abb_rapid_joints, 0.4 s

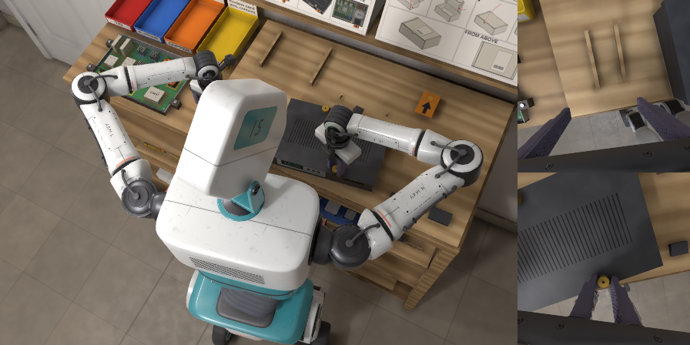R joints 99 43 -103 123 -87 81 112, 365 -151 86, 0 0 -100, -54 -84 0, 27. L joints 109 48 -112 107 -81 79 41, 444 224 106, 0 0 -100, -26 -97 0, 128. Torso joints 380. Base. Camera -311 -257 1448, 40 21 -89, 28 -95 -10
T_ROB_R: MoveAbsJ [99.4,42.8,-102.5,122.5,-87.4,81.4,111.7], vmax, fine, tool0;
T_ROB_R: g_MoveTo 26.7;
T_ROB_L: MoveAbsJ [108.7,47.7,-111.9,107.4,-80.6,78.9,41.2], vmax, fine, tool0;
T_ROB_L: g_MoveTo 128.0;
Set_torso [380.3];
Set_base [0.0,0.0,0.0];

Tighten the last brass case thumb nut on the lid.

T_ROB_R: MoveAbsJ [98.7,42.8,-101.6,122.6,-87.7,82.1,62.5], vmax, fine, tool0;
T_ROB_L: MoveAbsJ [108.7,47.7,-111.8,107.4,-80.5,79.0,41.2], vmax, fine, tool0;
T_ROB_L: g_MoveTo 127.9;
Set_torso [379.5];
Set_base [0.1,0.1,0.0];
